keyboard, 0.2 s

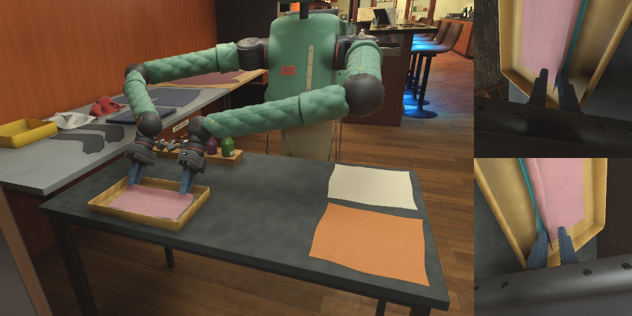R -371 489 935, -24 77 -60, -28 -64 -71, 17. L -186 490 862, -24 77 -60, 28 64 71, 17. Base. Camera 525, -2 41 91, 100 5 0

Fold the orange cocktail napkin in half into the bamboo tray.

R> r3 w3 L> d1 r3 w2
